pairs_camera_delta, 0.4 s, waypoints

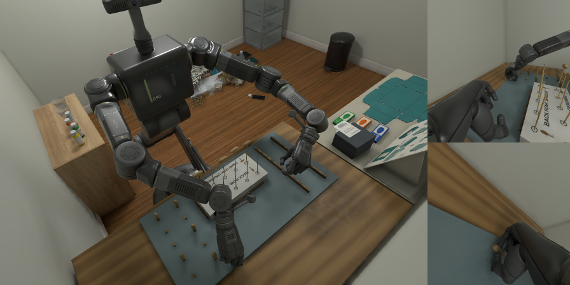R 61 376 832, -5 72 69, 35 66 -67, 3, tips 18 33 106, 19 58 107, 6 44 72, -10 40 64, -21 39 57. L 248 100 921, -56 67 50, 11 -53 84, 19, tips 17 -23 106, 17 -71 108, 6 -44 74, -10 -41 66, -21 -39 59. Base. Camera 878, -10 -68 -72

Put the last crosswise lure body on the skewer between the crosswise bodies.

R: position x=-5 y=-26 z=-14 rotation rx=-0.1 ry=-0.8 rz=-0.7 grip=-3 thumb thumb_x=+1 thumb_y=+5 thumb_z=-2 index index_x=+1 index_y=-6 index_z=-2 middle middle_x=+0 middle_y=+0 middle_z=-5 ring ring_x=+0 ring_y=+0 ring_z=-5 little little_x=+0 little_y=+0 little_z=-3 | L: grip=+1 thumb thumb_x=+0 thumb_y=+0 thumb_z=+0 index index_x=+1 index_y=+0 index_z=+0 middle middle_x=+0 middle_y=+0 middle_z=+0 ring ring_x=+0 ring_y=+0 ring_z=+0 little little_x=+1 little_y=+0 little_z=+0 | base forward=+0 left=+0 turn_left=+0.0
